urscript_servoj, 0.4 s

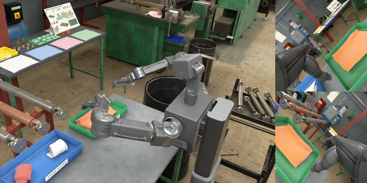R joints 114 49 -121 106 57 -42 64, 607 -184 1014, 21 4 -98, 95 21 22, 69, tips 12 -2 104, 18 80 105, 3 80 105, -11 80 102, -23 81 89. L joints 109 41 -114 106 53 -49 71, 606 121 1014, 21 -5 -98, -95 22 -22, 69, tips 12 2 104, 17 -80 106, 3 -80 105, -11 -80 102, -23 -80 90. Torso joints 702. Base. Camera -269 1161 2010, 40 -75 -53, -86 -51 6
servoj([1.9927, 0.8588, -2.1038, 1.8499, 0.9889, -0.7312, 1.1192]) # right
rq_move(37) # right
set_thumb([0.012, -0.002, 0.104]) # right
set_index([0.018, 0.080, 0.105]) # right
set_middle([0.003, 0.080, 0.105]) # right
set_ring([-0.011, 0.080, 0.102]) # right
set_little([-0.023, 0.081, 0.089]) # right
servoj([1.9038, 0.7238, -1.9849, 1.8420, 0.9271, -0.8486, 1.2384]) # left
rq_move(37) # left
set_thumb([0.012, 0.002, 0.104]) # left
set_index([0.017, -0.080, 0.106]) # left
set_middle([0.003, -0.080, 0.105]) # left
set_ring([-0.011, -0.080, 0.102]) # left
set_little([-0.023, -0.080, 0.090]) # left
set_torso([0.702])
set_base([0.000, 0.000, 0.0000])

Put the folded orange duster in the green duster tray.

servoj([2.1211, 1.0165, -2.1194, 2.1413, 0.9661, -0.8854, 1.1967]) # right
rq_move(35) # right
set_ring([-0.011, 0.081, 0.102]) # right
servoj([2.0117, 0.9189, -1.9884, 2.1399, 0.9285, -0.9793, 1.2855]) # left
rq_move(34) # left
set_middle([0.003, -0.081, 0.105]) # left
set_little([-0.023, -0.081, 0.089]) # left
set_base([0.000, 0.000, -0.0001])
